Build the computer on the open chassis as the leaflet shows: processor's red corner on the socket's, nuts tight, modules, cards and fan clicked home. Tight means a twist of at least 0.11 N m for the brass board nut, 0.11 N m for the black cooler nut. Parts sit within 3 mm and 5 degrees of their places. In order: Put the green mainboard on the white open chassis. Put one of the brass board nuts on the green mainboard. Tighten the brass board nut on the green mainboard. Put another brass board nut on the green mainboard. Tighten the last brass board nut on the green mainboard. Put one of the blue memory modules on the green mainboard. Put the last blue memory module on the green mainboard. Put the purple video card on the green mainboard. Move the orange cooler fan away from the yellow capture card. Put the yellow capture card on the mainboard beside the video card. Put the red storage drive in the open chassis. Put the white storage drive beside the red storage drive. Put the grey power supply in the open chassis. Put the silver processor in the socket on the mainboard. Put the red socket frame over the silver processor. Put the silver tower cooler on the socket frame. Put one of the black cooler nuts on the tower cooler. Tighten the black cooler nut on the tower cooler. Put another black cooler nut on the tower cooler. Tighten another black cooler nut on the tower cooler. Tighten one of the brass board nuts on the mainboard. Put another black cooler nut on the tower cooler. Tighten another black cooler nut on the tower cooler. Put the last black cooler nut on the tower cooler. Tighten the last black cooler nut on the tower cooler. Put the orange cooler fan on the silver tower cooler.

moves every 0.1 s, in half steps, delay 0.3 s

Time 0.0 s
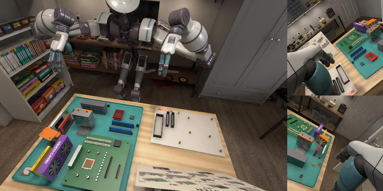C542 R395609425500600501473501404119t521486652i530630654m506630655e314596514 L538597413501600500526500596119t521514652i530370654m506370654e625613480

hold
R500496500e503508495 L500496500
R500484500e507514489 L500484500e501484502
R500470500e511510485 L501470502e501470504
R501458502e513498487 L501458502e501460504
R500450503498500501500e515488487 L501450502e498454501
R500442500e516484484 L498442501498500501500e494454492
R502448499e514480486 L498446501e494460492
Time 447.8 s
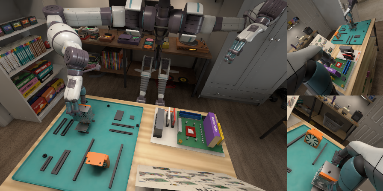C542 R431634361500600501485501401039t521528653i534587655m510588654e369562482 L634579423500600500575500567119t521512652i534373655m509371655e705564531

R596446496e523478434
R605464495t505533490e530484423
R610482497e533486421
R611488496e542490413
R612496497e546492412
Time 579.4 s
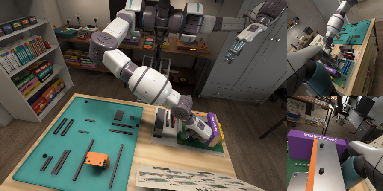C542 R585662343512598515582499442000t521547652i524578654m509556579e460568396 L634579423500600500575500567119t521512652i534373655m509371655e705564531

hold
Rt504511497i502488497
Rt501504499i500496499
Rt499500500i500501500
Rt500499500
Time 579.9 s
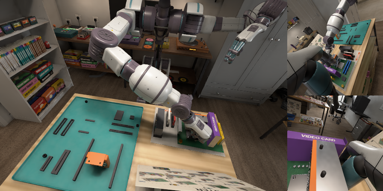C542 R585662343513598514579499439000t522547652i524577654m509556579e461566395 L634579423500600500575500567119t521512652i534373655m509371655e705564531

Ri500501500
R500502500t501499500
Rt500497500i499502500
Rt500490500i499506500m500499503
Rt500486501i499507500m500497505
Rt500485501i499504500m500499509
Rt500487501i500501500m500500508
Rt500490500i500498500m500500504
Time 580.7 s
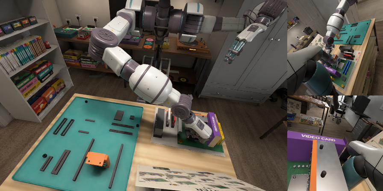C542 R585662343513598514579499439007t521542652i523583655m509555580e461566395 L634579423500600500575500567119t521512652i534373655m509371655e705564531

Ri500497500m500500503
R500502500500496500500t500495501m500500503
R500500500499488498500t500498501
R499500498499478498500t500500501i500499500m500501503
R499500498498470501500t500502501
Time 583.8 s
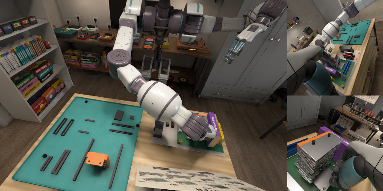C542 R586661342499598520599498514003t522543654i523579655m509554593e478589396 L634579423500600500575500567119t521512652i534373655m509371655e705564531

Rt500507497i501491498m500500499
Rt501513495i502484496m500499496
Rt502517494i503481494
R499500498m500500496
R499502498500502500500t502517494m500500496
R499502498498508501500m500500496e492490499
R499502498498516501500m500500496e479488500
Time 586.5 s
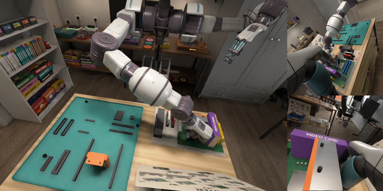C542 R585661343511598515585499447000t519547653i524577655m509556579e461569395 L635579423500600500575500567119t521512652i534373655m509371655e705564531

R504500505
hold
R500500500
hold
hold
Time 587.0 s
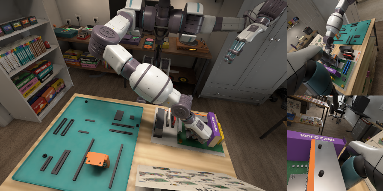C542 R585662342512598514579499439000t521547653i523577655m509556579e462563395 L634579423500600500575500567119t521512652i534373655m509371655e705564531

hold
R500500500
hold
hold
hold
Rt504515495i503485495
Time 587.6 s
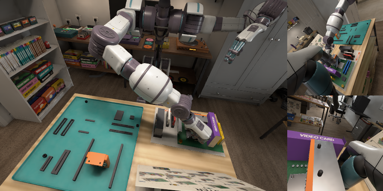C542 R584662342512598514579499439000t522547653i524576655m509556579e462563395 L634579423500600500575500567119t521512652i534373655m509371655e705564531

Rt502507498i501493498
Rt500499500i500500501
Ri500501500
hold
Rt500500499i500500499
Rt500499500i499501500
Rt500494500i499505500m500500501
Rt500486500i499509499m500498505
Rt500484500i499506499m500496507
Rt500486500i500502500m500500507
Rt499491500i500498501m500500508
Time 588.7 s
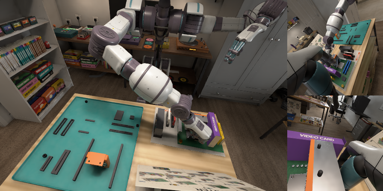C542 R584661342512598514579499439005t522543653i523581655m509556579e462563395 L634579423500600500575500567119t521512652i534373655m509371655e705564531

Ri500497500m500501507
Rt499498500m500500503
Rt499500501m499500503
Rt499502500
Rt499503500
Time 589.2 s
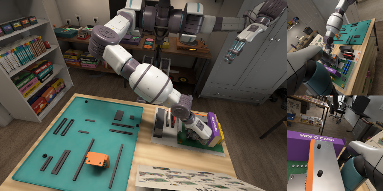C542 R584661342512598514579499439021t522527653i523584655m509554591e462563395 L634579423500600500575500567119t521512652i534373655m509371655e705564531

Rt499504500
Rt500504500
Rt500504500
Rt500504500
Rt500504500
hold
R501502502499496498500
R504502505499492498500
R504500505499484498500
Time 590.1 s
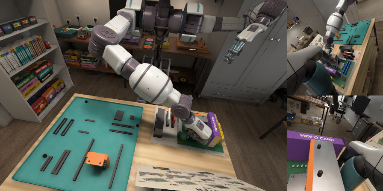C542 R584661342512598514579499439015t521533653i523583654m508554593e462563395 L634579423500600500575500567119t521512652i534373655m509371655e705564531

R503500500498474501500
R503498497498468501500t501500500
R503498497500466500500t500499500
R502500499500466500500e515544503
R502500499500466500500
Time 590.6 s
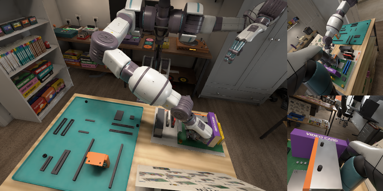C542 R585661343509598515589498455014t521535653i523583654m508554593e461572396 L634579423500600500575500567119t521512652i534373655m509371655e705564531

R502498499500466500500t500499500
R500502500501468502500
R502500499501468502500
R503502497501466502500
R503504497501466502500
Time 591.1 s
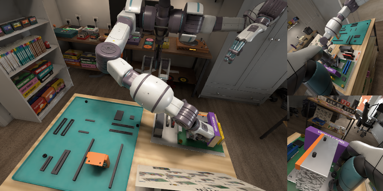C542 R585661343505598517598498482015t521533653i523583654m508554593e465581396 L634579423500600500575500567119t521512652i534373655m509371655e705564531

R503502497503468500500e551508496
R502502499504476502500
hold
hold
hold
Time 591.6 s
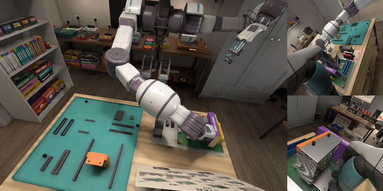C542 R586661342500598519599498512015t521533653i523583654m508554593e476587396 L635579423500600500575500567119t521512652i534373655m509371655e705564531

hold
hold
Rt500502500i500499500
Rt500505500i500496500
hold
Rt500504500i500496500
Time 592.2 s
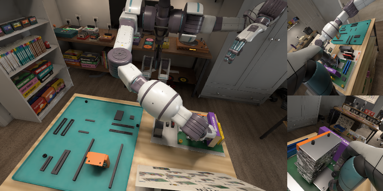C542 R586661342498598520599499514015t521533653i523583655m508554593e479587396 L634579423500600500575500567119t521512652i534373655m509371655e705564531

Rt500504500i500496500
Rt500504500i500501500
Rt500504500i500501500
Rt500504500
Rt500504500
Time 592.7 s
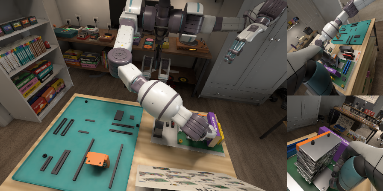C542 R586661342498598520599499514006t521540653i523580655m508554593e479587396 L635579423500600500575500567119t521512652i534373655m509371655e705564531

Rt500504500
Rt500504500
Rt500504500
Rt500503499i500496499m500500499
Rt501509496i502489497m500500497
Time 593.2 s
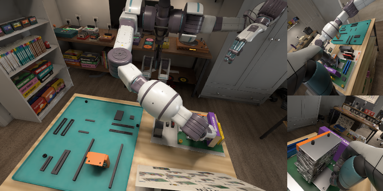C542 R585661342498598520599499514001t522546654i523581655m508554593e479587396 L634579423500600500575500567119t521512652i534373655m509371655e705564531

Rt501515494i502483495m501499496
Rt501516494m501500496
R500500500m500500496
Ri502485496m500500496
R500502500m500500496
R500502500500508500500m500500496
R500500500500514500500
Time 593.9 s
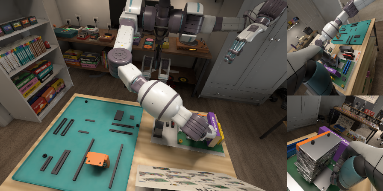C542 R586661342498598520599499514000t522547652i523578654m509554588e479587396 L634579423500600500575500567119t521512652i534373655m509371655e705564531

R498500501499516498500m500500496
R498500501499516498500
R500500500500510500500
Rm500501498
hold
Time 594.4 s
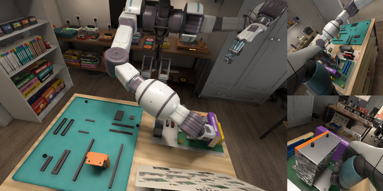C542 R586661342501598520600498504000t521547652i523578654m509554582e475587396 L634579423500600500575500567119t521512652i534373655m509371655e705564531

hold
R500502500500508500500
R500502500500516500500
R500500500500518500500
R499500498500516500500e479486500
R499500498500510500500t504515495m500501499
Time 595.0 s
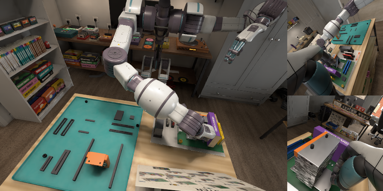C542 R586661343502598520600499497000t521547652i523577654m509555580e471586396 L634579423500600500575500567119t521512652i534373655m509371655e705564531

hold
hold
hold
R500502500500508500500
R500502500500516500500
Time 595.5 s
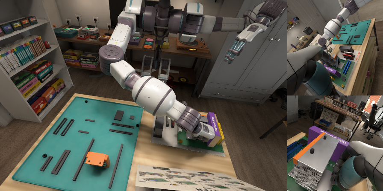C542 R585661343503598519599499488000t520547652i523577654m509556579e469584396 L635579423500600500575500567119t521512652i534373655m509371655e705564531

R498500501500518500500
R497500500500516500500
R499502498498510501500
hold
Rt506515495
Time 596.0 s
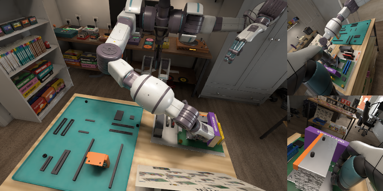C542 R585661343505598519597499477000t520547652i523577654m509556579e466582396 L634579423500600500575500567119t521512652i534373655m509371655e705564531

hold
R500500500500502500500
R500500500500508500500
R498502501500514500500e489480499
R498502501500518500500
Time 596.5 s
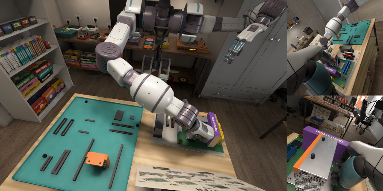C542 R585661343505598518597499475000t520547652i523577654m509556579e465581396 L635579423500600500575500567119t521512652i534373655m509371655e705564531

R498500501499518498500
hold
R500502500500504500500
hold
hold
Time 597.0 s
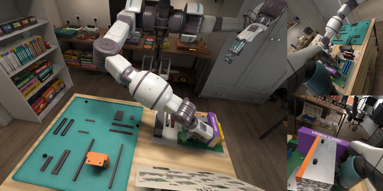C542 R585661343508598517593499462000t520547652i523578655m509556579e462576396 L635579423500600500575500567119t521512652i534373655m509371655e705564531

R500500500500508500500
R499500498500516500500
R500500500500518500500t507515495
R498502501500516500500e500466497
R498500501500510500500
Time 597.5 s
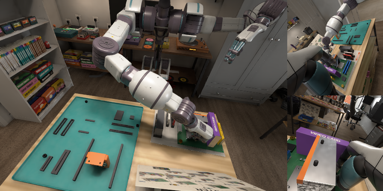C542 R585662343509598517591499458000t520547652i523577655m509556579e462575396 L634579423500600500575500567119t521512652i534373655m509371655e705564531

hold
R500502500
hold
R501500502500502500500
R501500502500508500500
R500502503500516500500
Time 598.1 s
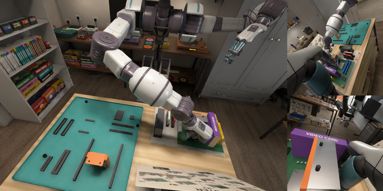C542 R585662343510598516587499450000t520547652i523578655m509556579e462569395 L635579423500600500575500567119t521512652i534373655m509371655e705564531

R500500503500518500500
R501500504500516500500e502476499
R501500504500510500500
Rt507514495i502486495
hold
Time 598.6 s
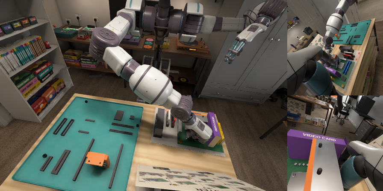C542 R585662343512598515582499442000t521548652i523578655m509556579e462564395 L634579423500600500575500567119t521512652i534373655m509371655e705564531

R504500505500500500500
hold
hold
R500500500
hold
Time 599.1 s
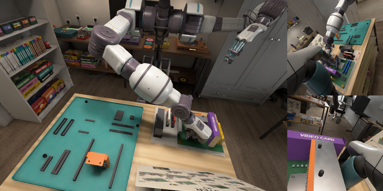C542 R584662342512598514579499439000t521548652i524577654m509556579e462563395 L634579423500600500575500567119t521512652i534373655m509371655e705564531

hold
hold
R500500500
hold
hold
hold
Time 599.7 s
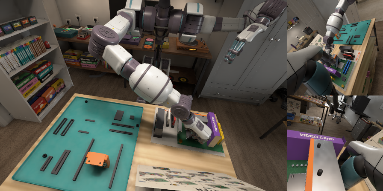C542 R584662342512598514579499439000t523548652i524577654m509556579e462563395 L634579423500600500575500567119t521512652i534373655m509371655e705564531

R500500500
hold
Rt502512496
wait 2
Rt501507498i501492498
Rt500501500i500499500
Rt500499500i500501500
hold
Rt501499500i500501500
hold
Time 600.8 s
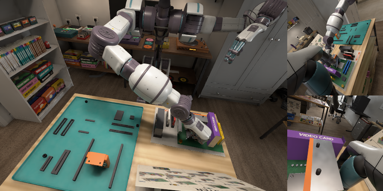C542 R584662342512598514579499439000t524547652i523578654m509556579e462563395 L634579423500600500575500567119t521512652i534373655m509371655e705564531

Rt501495500i500504500
Rt499487500i499508500m500499506
Rt498484500m500498509
Rt496484501i499504501m500499510
R503500503500498500500t497488501i500500501m500500507
R505500506499492498500t497492501i500498501m500500503
R508500506499484498500i500497500m500500503
R505498503497476500500t499498500
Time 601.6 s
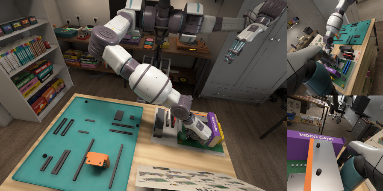C542 R584662342512598514579499439017t523533652i523587654m509554587e462563395 L634579423500600500575500567119t521512652i534373655m509371655e705564531

R502498499498470501500t500500501m500500503
R500498497500466500500t501505500
R502500499500466500500t501506500i500499500e513546503
R502500499500466500500t501506500
R503498497500466500500
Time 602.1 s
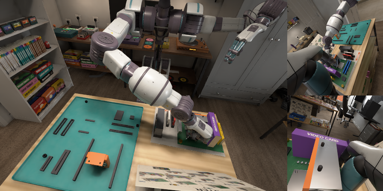C542 R585661343510598515588498453023t520526653i523584655m509554592e461571396 L634579423500600500575500567119t521512652i534373655m509371655e705564531

R502502499501468502500
R500502497501468502500
R502502499501466502500
R502504499503466500500e547514497
R503502497503468500500
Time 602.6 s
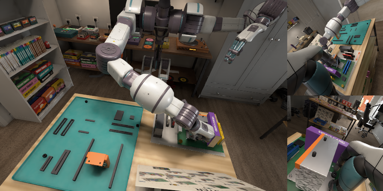C542 R585661343504598517599498486015t521533654i523583655m509554593e468584396 L634579423500600500575500567119t521512652i534373655m509371655e705564531

R502502499501474502500
R501502502501486502500
hold
hold
hold
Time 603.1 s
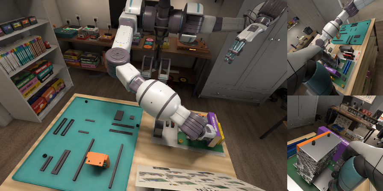C542 R586661342499598519599498513015t521533654i523583655m509554593e477587396 L635579423500600500575500567119t521512652i534373655m509371655e705564531

hold
Rt500503500i500496500
Rt500505500i501494500
Ri501494500
Rt500505500i500498500
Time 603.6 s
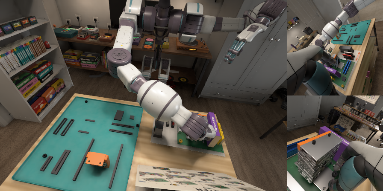C542 R585661342499598519599499515015t521533654i523583655m509554593e478587396 L634579423500600500575500567119t521512652i534373655m509371655e705564531

Rt500505500
Rt500505500
Rt500506499
Rt500506499
Rt500505500
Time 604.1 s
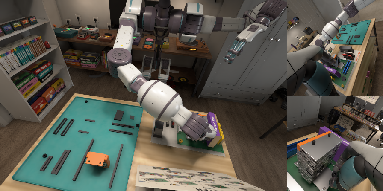C542 R586661342499598519599499514007t522540654i523580656m509554593e478587396 L635579423500600500575500567119t521512652i534373655m509371655e705564531

hold
Rt500503499i501491498m500500499
Rt501510495i503483495m500500496
Rt502517493i504477493
Rm500500496
R499500498m500500496
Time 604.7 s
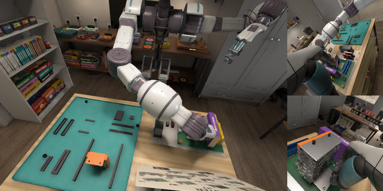C542 R585661342499598519599499514001t522546654i523580656m509554593e478587396 L634579423500600500575500567119t521512652i534373655m509371655e705564531

Rt502518494m500500496
R499502496500504500500m500500496
R499502496500510500500m500500496
R497500497500516500500
R497500500500518500500m500500496
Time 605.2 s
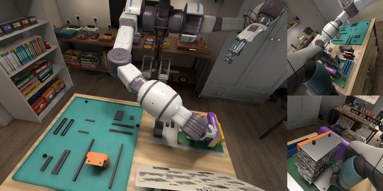C542 R586661343499598519599498514000t522546653i524576655m509554586e478587396 L635579423500600500575500567119t521512652i534373655m509371655e705564531

R499500498500516500500
hold
Rm500501498
hold
hold
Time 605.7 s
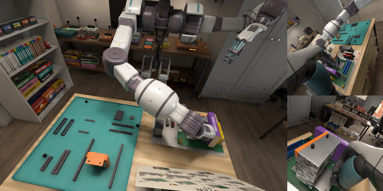C542 R586661343501598520600499501000t522546653i524577655m509555580e473586396 L634579423500600500575500567119t521512652i534373655m509371655e705564531

R497502497500508500500
R497502497500516500500
R497502497500518500500e479486500
R496502498500516500500
R499502498500510500500
Rt504517494i502481493
